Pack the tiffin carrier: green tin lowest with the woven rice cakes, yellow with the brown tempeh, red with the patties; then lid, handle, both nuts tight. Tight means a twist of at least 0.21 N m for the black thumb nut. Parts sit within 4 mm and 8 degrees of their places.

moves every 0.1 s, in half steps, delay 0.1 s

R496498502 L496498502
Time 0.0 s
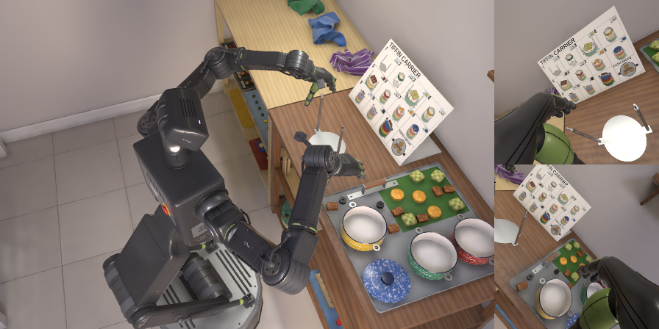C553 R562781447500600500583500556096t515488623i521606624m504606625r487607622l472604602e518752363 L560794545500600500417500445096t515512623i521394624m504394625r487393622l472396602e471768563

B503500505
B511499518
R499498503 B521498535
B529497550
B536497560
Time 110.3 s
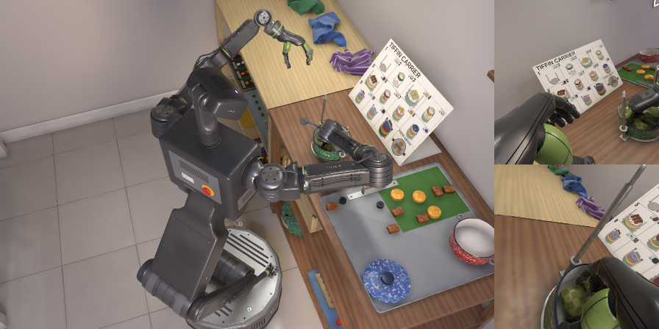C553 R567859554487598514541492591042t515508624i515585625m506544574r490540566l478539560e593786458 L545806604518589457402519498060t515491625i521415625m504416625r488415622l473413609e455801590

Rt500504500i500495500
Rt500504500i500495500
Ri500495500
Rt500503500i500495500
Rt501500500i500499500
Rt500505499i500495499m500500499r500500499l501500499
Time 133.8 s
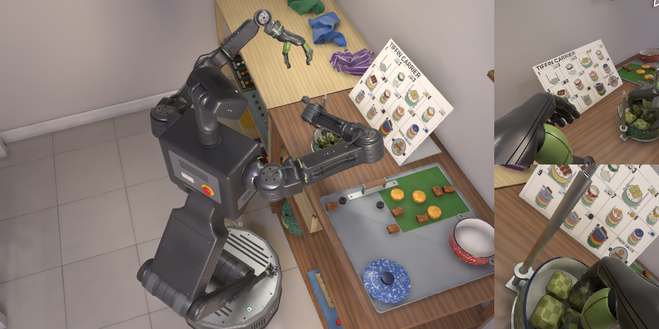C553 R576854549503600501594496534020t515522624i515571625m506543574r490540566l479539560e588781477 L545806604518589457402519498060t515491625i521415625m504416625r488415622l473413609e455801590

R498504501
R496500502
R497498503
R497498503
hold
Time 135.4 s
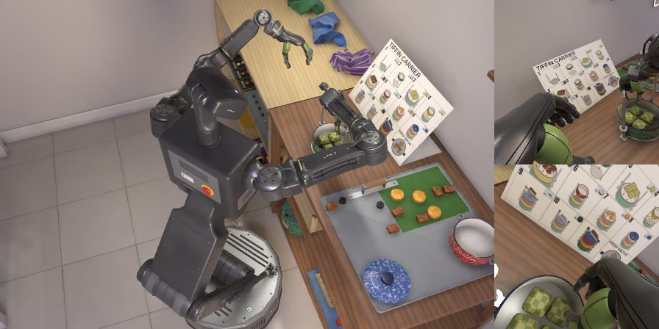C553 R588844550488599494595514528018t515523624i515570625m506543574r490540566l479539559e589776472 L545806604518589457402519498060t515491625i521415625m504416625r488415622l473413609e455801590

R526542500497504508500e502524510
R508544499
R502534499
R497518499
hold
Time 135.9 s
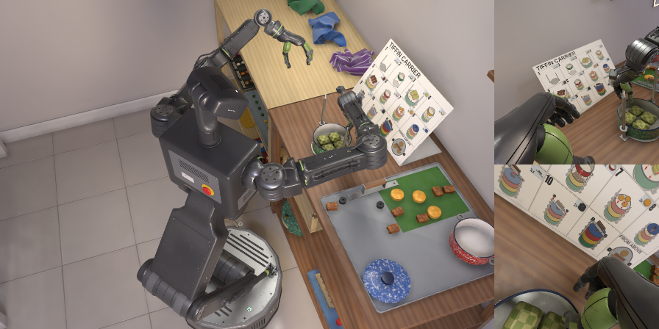C553 R596853550478597491594524524019t515523624i515571626m506543574r490540566l478539559e590782472 L545806604518589457402519498060t515491625i521415625m504416625r488415622l473413609e455801590

hold
hold
hold
R500504500
R501510502
R501514502
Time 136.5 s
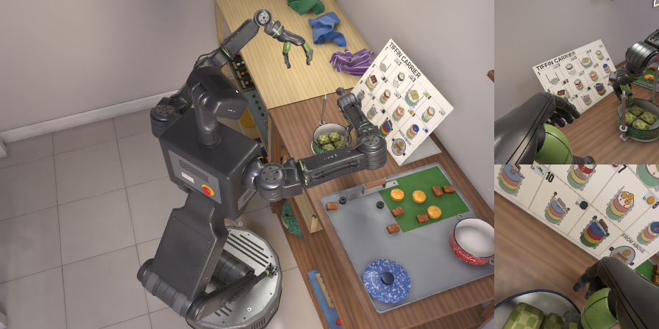C553 R596855550478597491594523524019t515523624i515571626m506543574r490540566l478539559e590782473 L545806604518589457402519498060t515491625i521415625m504416625r488415622l473413609e455801590

R501512502
R498510501
R497508499
R495504498
hold
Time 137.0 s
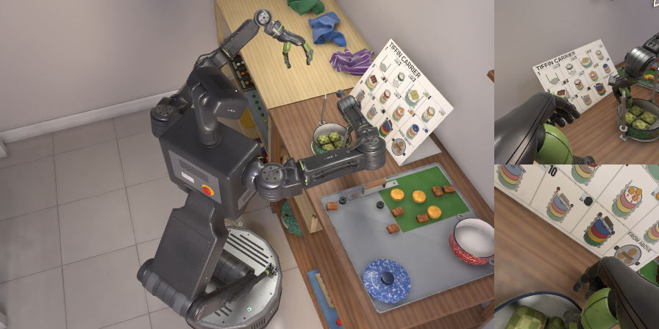C553 R597859551478597491594523524019t515523624i515571626m506543574r490540566l478539559e590784474 L545806604518589457402519498060t515491625i521415625m504416625r488415622l473413609e455801590

R493496499
R494496501
R494496501
hold
R497498499
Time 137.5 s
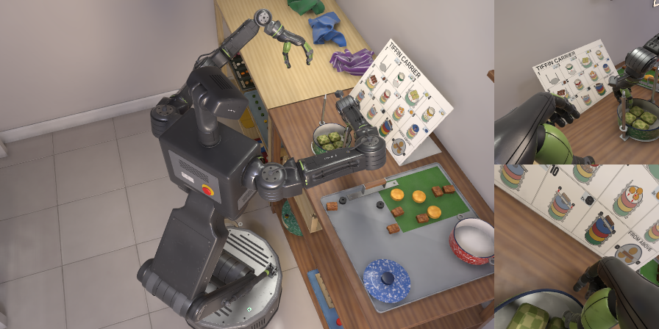C553 R595859551478597491594523524019t515523624i515571626m506543574r490540566l478539559e590784474 L545806604518589457402519498060t515491625i521415625m504416625r488415622l473413609e455801590

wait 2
R500488500
R500476500
R497458499
R492448497500498500500t500495500i500505500e497474499
R486446497500492500500t500489500i500511500
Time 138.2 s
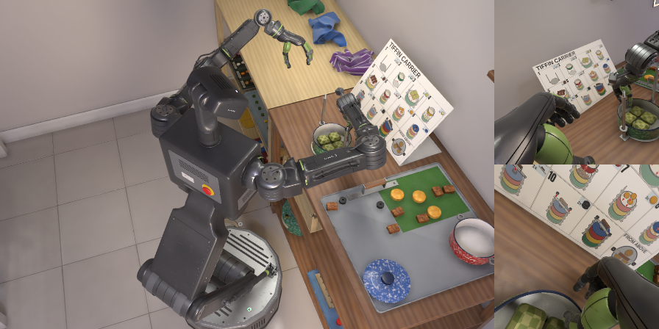C553 R596854551478597491594523524019t515523624i515571626m506543574r490540566l478539559e590783473 L545806604518589457402519498060t515491625i521415625m504416625r488415622l473413609e455801590

R478450499502484499500
R470462500503476497500t500494500
R463472501505468496500
R460480502507464495500
R460480502507464495500
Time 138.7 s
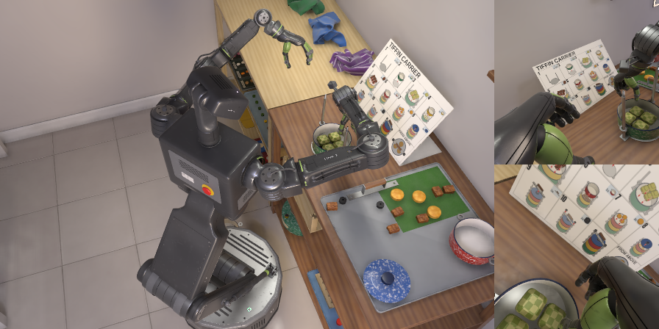C553 R590843550482598490589521541035t515513624i515581626m506543574r490540566l478539559e590777469 L545806604518589457402519498060t515491625i521415625m504416625r488415622l473413609e455801590

R460480502506466498500
R460480502506466498500e501490487
R459482500505464496500
R461480499505464496500
R461480499506464498500
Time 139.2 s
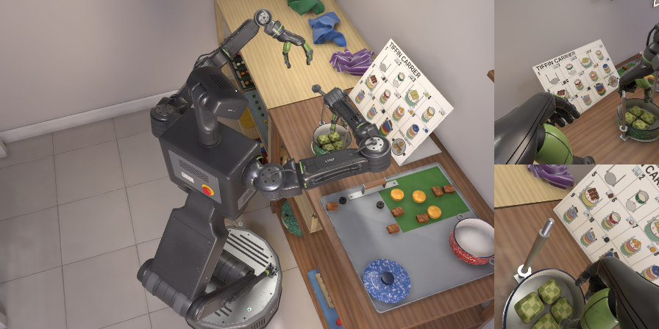C553 R580838551490599490571514569035t515512624i515581626m506543574r490540566l478539559e590775465 L545806604518589457402519498060t515491625i521415625m504416625r488415622l473413609e455800590

R461480501507466497500
R463484501505468496500
R468486501505472496500
R476488499504480498500
R485490500502488499500
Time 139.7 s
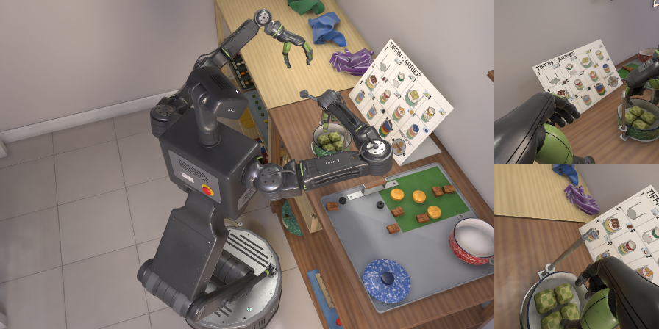C553 R570834551497600493548508588035t515512624i515581626m506543574r490540566l478539559e591775462 L545806604518589457402519498060t515491625i521415625m504416625r488415622l473413609e455801590

R491494499
R496498500500498500500
R497498499
hold
hold
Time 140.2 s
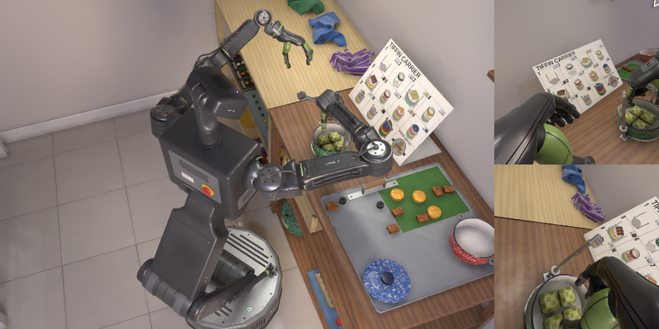C553 R568833551497600493542507590035t515512624i515581626m506543574r490540566l478539559e591775461 L545806604518589457402519498060t515491625i521415625m504416625r488415622l473413609e455801590

R501500497499506498500t500507500i500489500
R502502495498512494500
R505506491493518490500t500506500i500495500e493486520
R507508491492524486500t500504500i500497500
R508510488491528484500t500504500
